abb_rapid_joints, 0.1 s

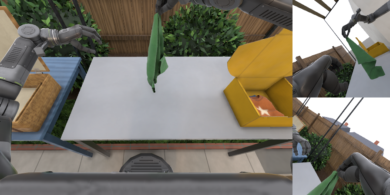R joints 110 44 -88 107 61 -41 49, 548 -47 472, 47 33 -82, 67 47 57, 0, tips 13 45 124, 21 53 126, 3 52 126, -13 47 122, -28 49 109. L joints 62 47 -42 64 135 -69 -72, 577 237 321, 22 -66 -72, -23 68 -69, 42, tips 15 -18 124, 21 -75 126, 4 -75 125, -12 -75 122, -27 -77 110. Torso joints 331. Base. Head 0 54. Camera 73 1 631, 57 0 -82, 0 -100 0
T_ROB_R: MoveAbsJ [110.0,43.8,-88.3,107.1,61.0,-40.5,48.8], vmax, fine, tool0;
T_ROB_R: g_MoveTo 0.0;
T_ROB_R: Set_thumb [13.4,44.8,124.3];
T_ROB_R: Set_index [20.9,52.7,126.2];
T_ROB_R: Set_middle [2.6,51.8,126.1];
T_ROB_R: Set_ring [-12.7,47.2,121.7];
T_ROB_R: Set_little [-27.5,49.1,109.3];
T_ROB_L: MoveAbsJ [61.8,46.8,-41.9,64.3,135.3,-69.2,-72.1], vmax, fine, tool0;
T_ROB_L: g_MoveTo 41.5;
T_ROB_L: Set_thumb [14.7,-18.3,124.2];
T_ROB_L: Set_index [21.1,-75.0,125.6];
T_ROB_L: Set_middle [4.2,-74.8,125.3];
T_ROB_L: Set_ring [-12.2,-75.2,121.8];
T_ROB_L: Set_little [-27.5,-77.0,109.6];
Set_torso [331.0];
Set_base [0.0,0.0,0.0];
Set_head [0.1,54.4];

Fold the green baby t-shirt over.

T_ROB_R: Set_thumb [18.9,76.7,107.6];
T_ROB_R: Set_index [19.3,33.0,117.1];
T_ROB_R: Set_middle [4.7,40.8,120.1];
T_ROB_L: g_MoveTo 41.7;
T_ROB_L: Set_thumb [14.8,-18.1,124.3];
T_ROB_L: Set_index [21.1,-74.5,125.6];
T_ROB_L: Set_middle [4.2,-74.9,125.2];
T_ROB_L: Set_ring [-12.2,-75.3,121.7];
T_ROB_L: Set_little [-27.4,-77.2,109.6];
Set_head [0.1,54.3];
